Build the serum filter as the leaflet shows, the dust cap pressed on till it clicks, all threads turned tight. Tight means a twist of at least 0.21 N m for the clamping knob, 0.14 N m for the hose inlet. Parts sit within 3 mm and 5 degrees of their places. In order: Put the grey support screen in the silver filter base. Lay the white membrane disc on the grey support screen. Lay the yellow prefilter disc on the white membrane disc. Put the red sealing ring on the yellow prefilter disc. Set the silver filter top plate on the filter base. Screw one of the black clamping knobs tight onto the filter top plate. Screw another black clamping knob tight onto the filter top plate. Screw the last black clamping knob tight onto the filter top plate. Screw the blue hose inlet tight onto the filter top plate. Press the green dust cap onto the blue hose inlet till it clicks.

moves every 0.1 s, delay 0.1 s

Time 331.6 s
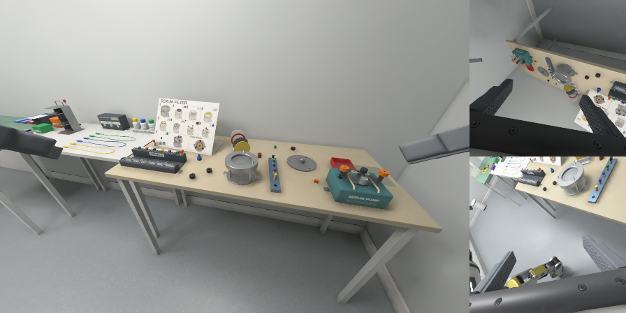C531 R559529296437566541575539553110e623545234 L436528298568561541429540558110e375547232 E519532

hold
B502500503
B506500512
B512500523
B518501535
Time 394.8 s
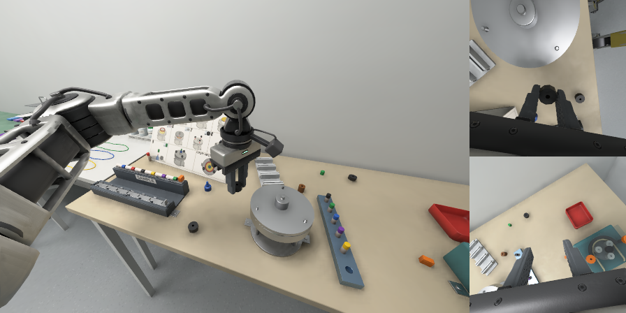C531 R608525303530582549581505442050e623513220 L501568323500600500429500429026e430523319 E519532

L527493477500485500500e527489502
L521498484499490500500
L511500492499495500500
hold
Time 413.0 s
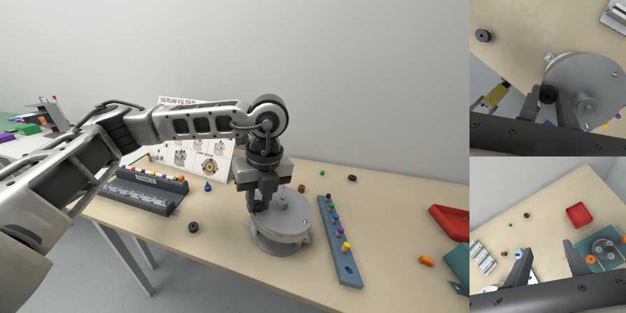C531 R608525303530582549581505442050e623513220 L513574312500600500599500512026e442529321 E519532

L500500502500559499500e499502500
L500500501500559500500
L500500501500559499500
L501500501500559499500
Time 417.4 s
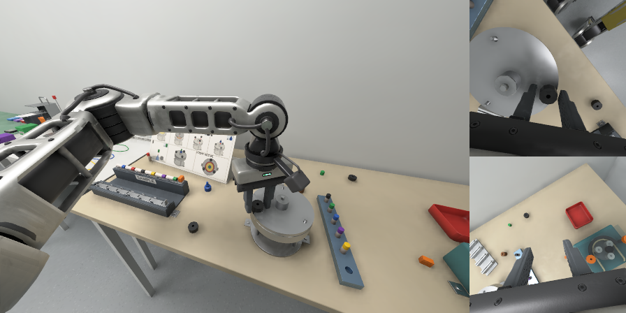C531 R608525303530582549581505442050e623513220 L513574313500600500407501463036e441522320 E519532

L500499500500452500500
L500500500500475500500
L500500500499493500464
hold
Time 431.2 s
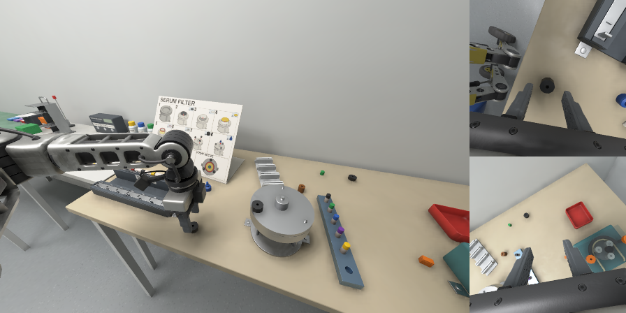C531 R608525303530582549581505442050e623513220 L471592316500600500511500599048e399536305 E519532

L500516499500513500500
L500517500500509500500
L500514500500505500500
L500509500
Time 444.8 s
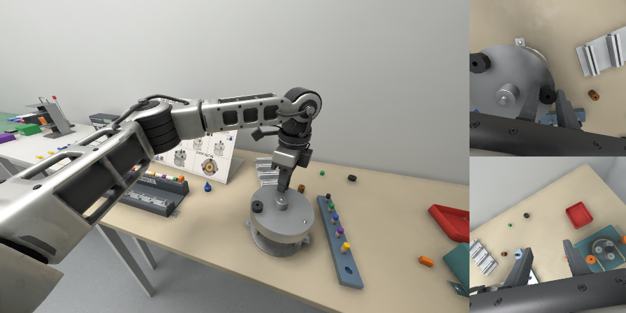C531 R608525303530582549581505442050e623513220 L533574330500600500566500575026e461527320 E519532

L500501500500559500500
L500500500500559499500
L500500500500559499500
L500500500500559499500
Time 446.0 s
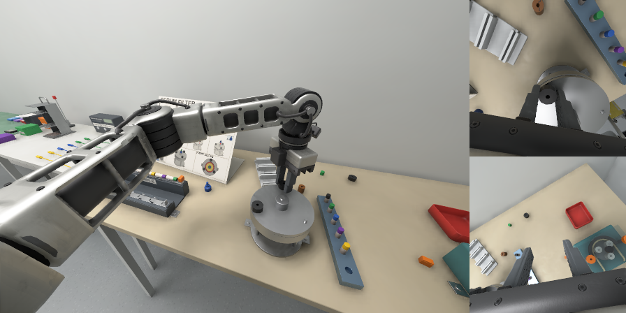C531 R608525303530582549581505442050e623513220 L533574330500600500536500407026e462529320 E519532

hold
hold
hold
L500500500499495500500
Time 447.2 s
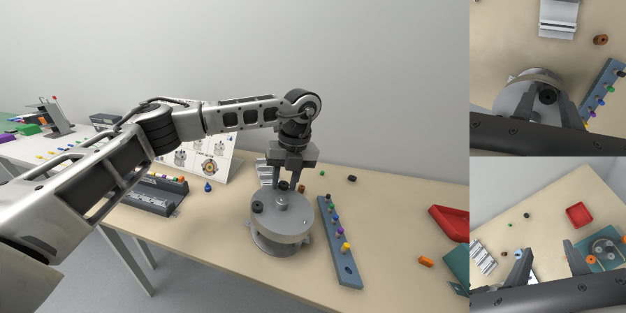C531 R608525303530582549581505442050e623513220 L533575330500600500600500502036e462528320 E519532

L500500500500441500500
L500500500500441500500
L500500500500441500500
L500500500500442500500e498493499
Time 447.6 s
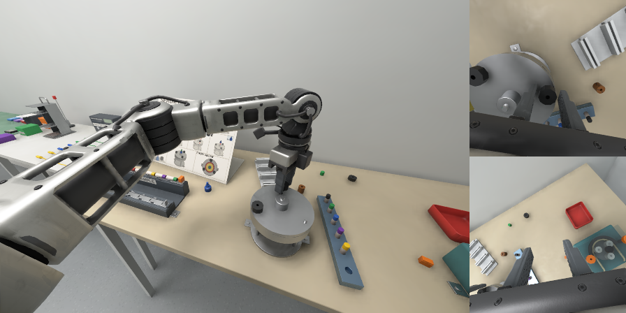C531 R608525303530582549581505442050e623513220 L533575330500600500563500578036e462527320 E519532

L499500500500442500500
L500499500500441500500
L500500500499441500500
L500500500499441500500
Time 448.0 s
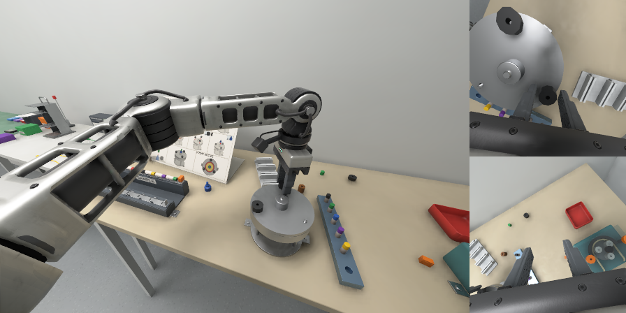C531 R608525303530582549581505442050e623513220 L533574330500600500482500598036e461525320 E519532

L500500500500441501500
L500500500500441501500
L500500500500441500500
L500500500500441500500
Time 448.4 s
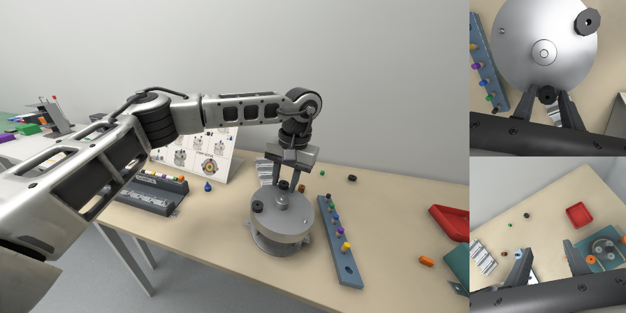C531 R608525303530582549581505442050e623513220 L533574330500600500413500549036e461523320 E519532

L500500500500441500500
L500500500500441501500
L500500500500441501500
L500500500500442500500
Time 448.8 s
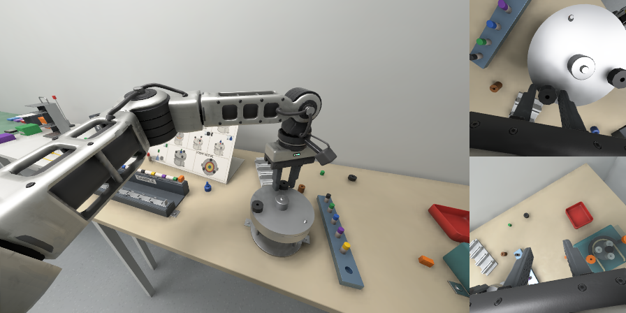C531 R608525303530582549581505442050e623513220 L533574330500600500406500465036e461522319 E519532

L500500500500442500500
L500500500499445500500
L500500500499465500500
L500500500500487500464
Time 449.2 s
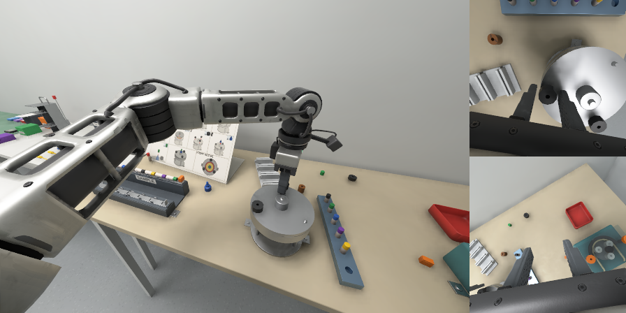C531 R608525303530582549581505442050e623513220 L533574330500600500464500407036e461520319 E519532

hold
hold
hold
L500500500500504500500
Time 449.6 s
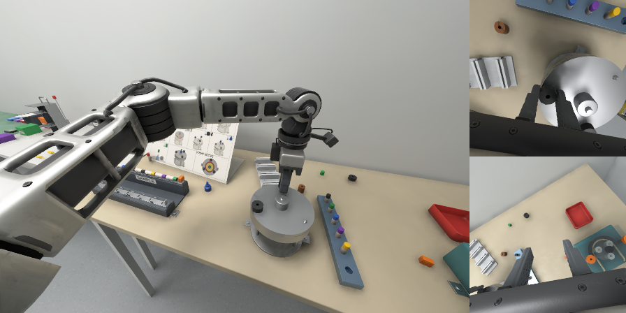C531 R608525303530582549581505442050e623513220 L533574330500600500475500403026e461520319 E519532

L500500500500524500500
L500500500500546500500
L500500500500557500500
L500500500500559499500
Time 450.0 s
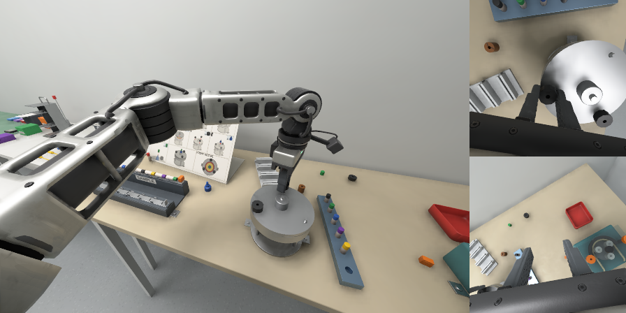C531 R608525303530582549581505442050e623513220 L533574330500600499435499424026e461521319 E519532

L500500499500559499500
L500500499500559499500
L500500499500559499500
L500500499500559499500
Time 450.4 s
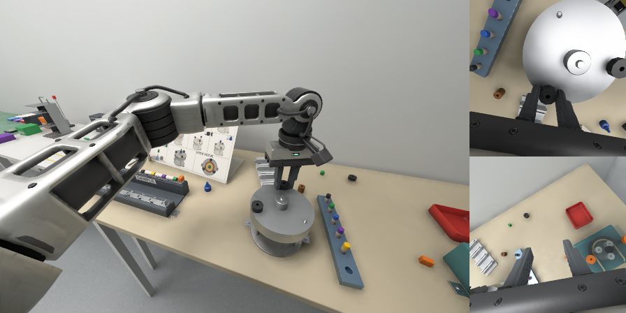C532 R608525303530582549581505442050e623513220 L533574330499600500400499501026e462523319 E519532

L500500499500559499500
L500500499500559499500
L499500499500559499500
L499500499499559499500
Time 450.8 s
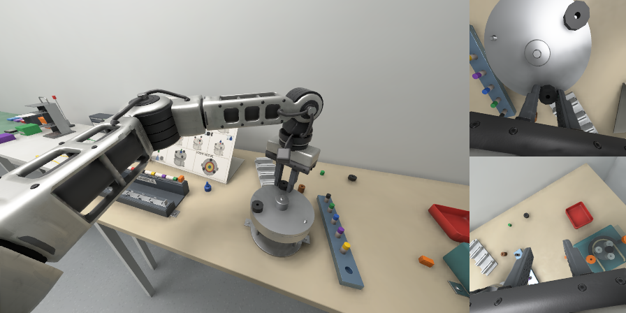C531 R608525303530582549581505442050e623513220 L533574330499600500436499577026e462525320 E519532

L499500499499559499500
L499500500499559499500
L499500500499559499500
L499500500499559500500
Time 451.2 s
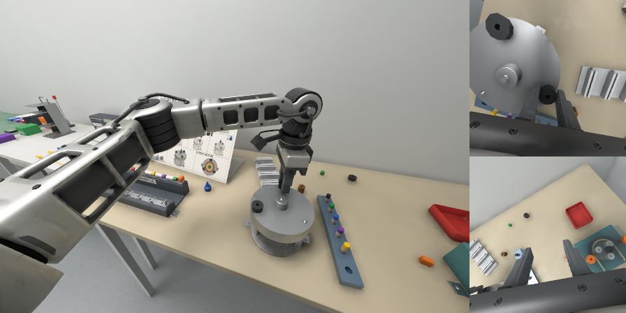C531 R608525303530582549581505442050e623513220 L533574330500600500517500598026e462526320 E519532

L499500500500559500500
L499500500500559500500
L499500500500559500500
L499500500500559500500
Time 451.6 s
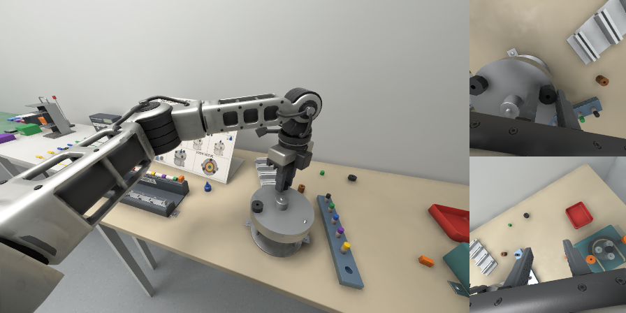C531 R608525303530582549581505442050e623513220 L533574330500600500587500550026e462527320 E519532

L499500500500559500500
L500500500500559499500
L500500500500559499500
L500500500500559499500
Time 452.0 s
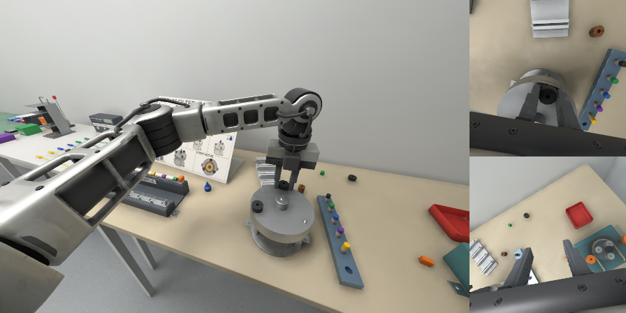C531 R608525303530582549581505442050e623513220 L533574330500600500594500466026e462529320 E519532

L500500500500559499500
L500500500500555499500
L500500500500535499500
hold
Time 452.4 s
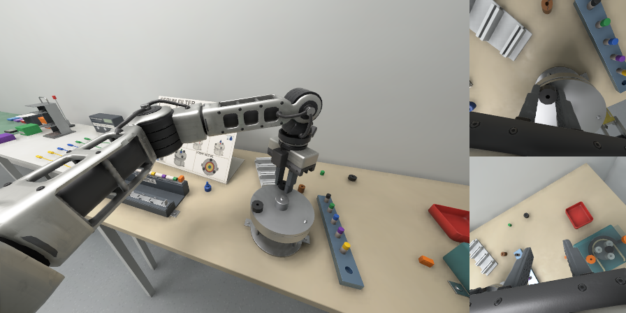C531 R608525303530582549581505442050e623513220 L533574330500600500541500409026e462529320 E519532

hold
hold
L500500500499501500510
hold
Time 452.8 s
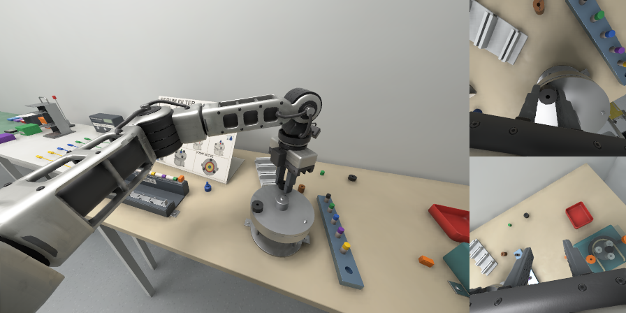C531 R608525303530582549581505442050e623513220 L533574330500600500537500407028e462529320 E519532

L500500500500497500500
L500500500500478500500e500497500
L500500500500456500500
L500500500500444500500
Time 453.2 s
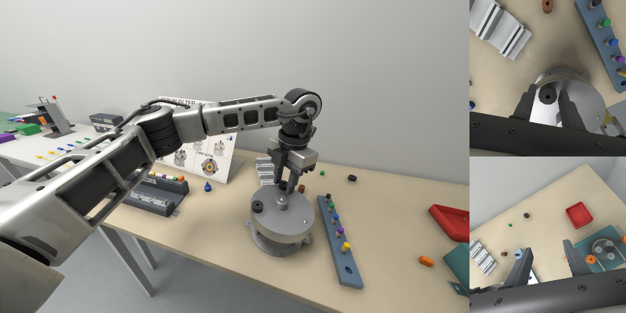C531 R608525303530582549581505442050e623513220 L533575330500600500556500417036e462529320 E519532

L500500500500441500500
L500500500500441500500
L500500500500441500500
L500500500500441500500
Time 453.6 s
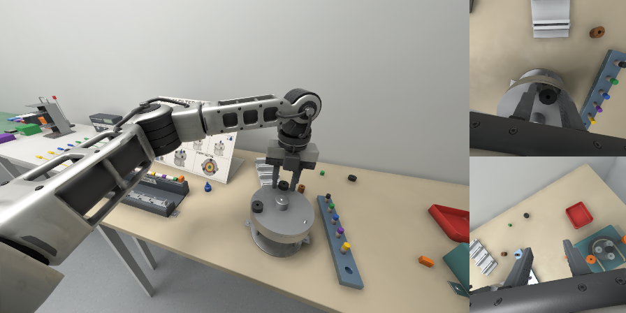C531 R608525303530582549581505442050e623513220 L533575330500600500599500489036e462528320 E519532

L500499500500441500500
L500500500499441500500
L500500500499441500500e500496500
L500500500500441501500
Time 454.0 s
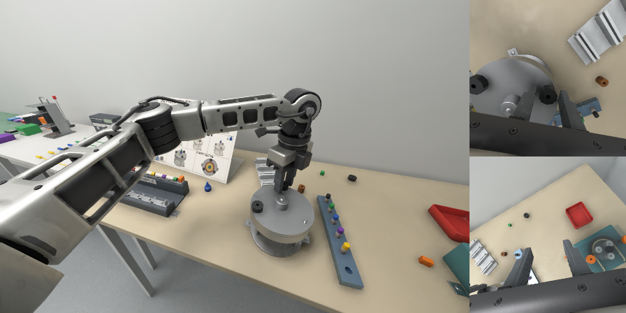C531 R608525303530582549581505442050e623513220 L533575330500600500573500569036e461528320 E519532

L500500500500442501500
L500500500500442500500
L500500500500441500500
L500500500500441500500
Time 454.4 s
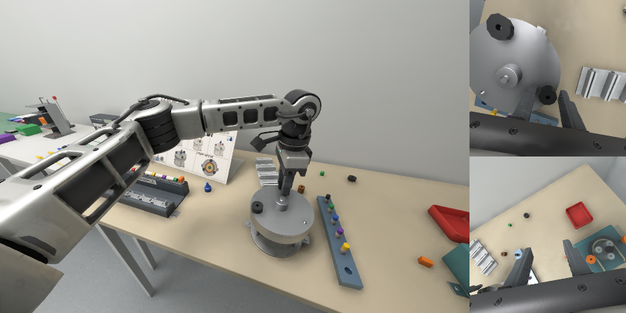C531 R608526303530582549581505442050e623513220 L533575330500600500495500600036e461527320 E519532

L500500500500441500500
L500500500500441500500e500494499
L500500500500441501500
L500500500499441501500
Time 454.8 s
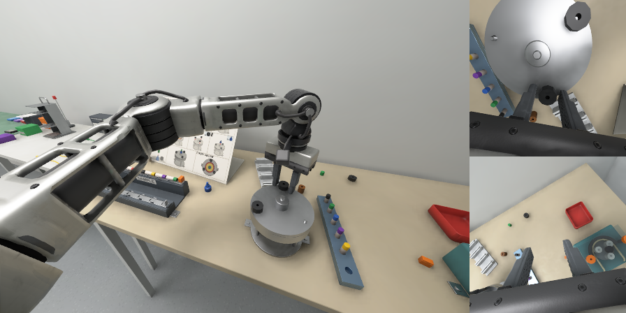C531 R608525303530582549581505442050e623513220 L533575330500600500420500560036e461524320 E519532

L500500500500441500500
L500500500500441500500
L500500500500442500500
L500500500500442500500
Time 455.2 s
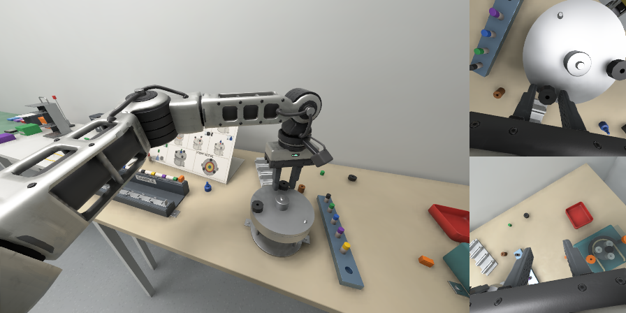C531 R608525303530582549581505442050e623513220 L533575330500600500403500478036e461523319 E519532

L500500500500441500500
L500500500499441500500
L500500500499444501500
L500500500500463501500
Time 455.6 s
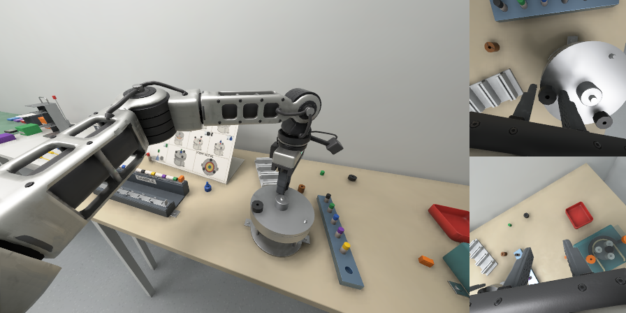C531 R608525303530582549581505442050e623513220 L533575330500600500454500411036e461521319 E519532

L500499500500485500464
hold
hold
hold
L500500500500503500500
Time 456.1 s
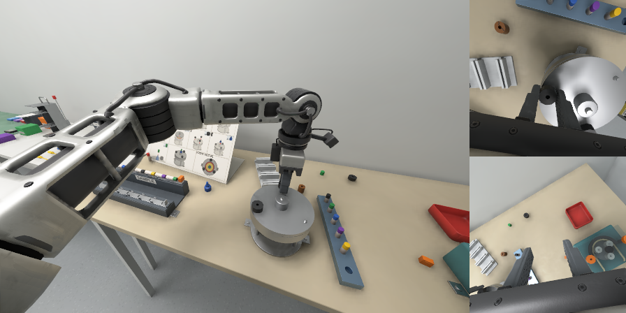C531 R608525303530582549581505442050e623513220 L533575330500600500475500403027e461520319 E519532

L500500500500522500500
L500500500500545500500
L500500500500557500500
L500500500500559500500
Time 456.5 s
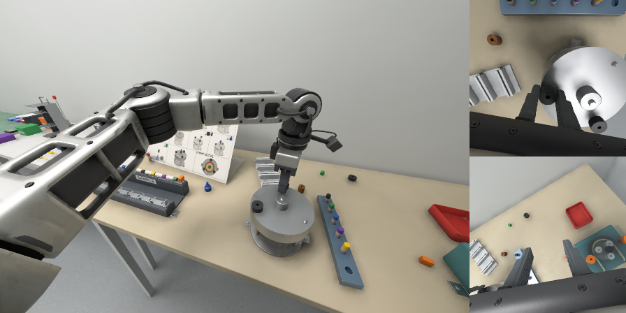C531 R608525303530582549581505442050e623513220 L533575330500600500446500416027e461521319 E519532

L500500500500559499500
L500500500500559499500
L500500500500559499500
L500500500500559499500
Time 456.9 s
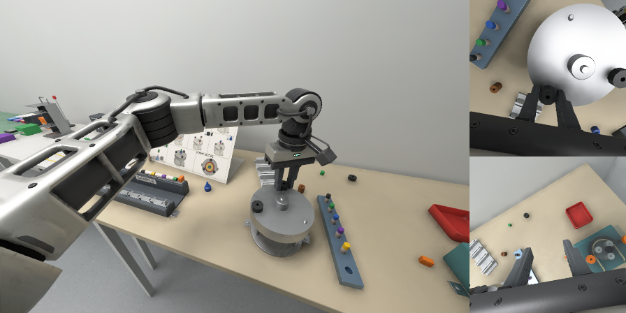C531 R608525303530582549581505442050e623513220 L533575330500600500401500487027e461523319 E519532

L500500500500560499500
L500500500500560499500
L500500500500559499500
L500500500500559499500
